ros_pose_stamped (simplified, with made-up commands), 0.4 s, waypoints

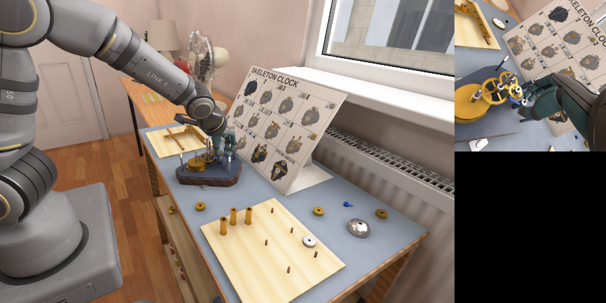R 495 84 79, 0 0 -100, 92 39 0, 21, tips 13 22 105, 20 56 105, 5 56 105. Base. Camera 220 -437 428, 42 76 -50, 88 -48 1
pose: {position: {x: 0.4948, y: 0.0843, z: 0.0787}, orientation: {x: -0.550, y: -0.835, z: 0.001, w: 0.001}}
gripper: {position: 0.0212}
thumb: {thumb_x: 0.0128, thumb_y: 0.0221, thumb_z: 0.1049}
index: {index_x: 0.0200, index_y: 0.0558, index_z: 0.1053}
middle: {middle_x: 0.0052, middle_y: 0.0559, middle_z: 0.1053}
base: {forward: 0.0000, left: 0.0000, turn_left: 0.000}

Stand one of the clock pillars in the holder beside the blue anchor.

pose: {position: {x: 0.4864, y: 0.0364, z: 0.1169}, orientation: {x: -0.525, y: -0.851, z: 0.001, w: 0.000}}
thumb: {thumb_x: 0.0125, thumb_y: 0.0214, thumb_z: 0.1049}
middle: {middle_x: 0.0052, middle_y: 0.0560, middle_z: 0.1053}
